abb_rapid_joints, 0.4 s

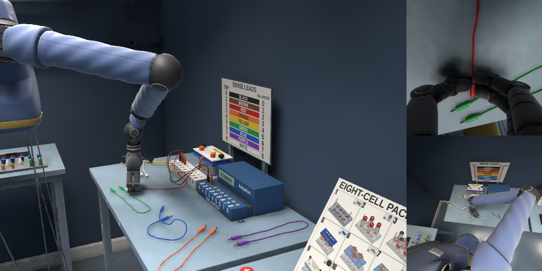R joints 79 36 -118 120 -63 -22 -79, 511 -153 5, -4 1 -100, -37 -93 0, 4, tips 0 -17 159, 15 7 161, -15 12 160. Torso joints 931. Base. Camera 89 -1854 690, 39 89 -25, 91 -41 -2
MoveAbsJ [79.0,36.4,-118.1,119.6,-62.9,-22.2,-78.5], vmax, fine, tool0;
g_MoveTo 4.1;
Set_thumb [0.0,-16.9,158.9];
Set_index [15.2,7.0,160.9];
Set_middle [-15.2,12.3,160.4];
Set_torso [930.5];
Set_base [0.0,0.0,0.0];

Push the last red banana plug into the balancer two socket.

g_MoveTo 0.1;
Set_thumb [0.0,-11.9,156.9];
Set_index [15.2,5.5,158.7];
Set_middle [-15.2,9.1,158.9];
Set_base [-0.1,0.0,0.0];
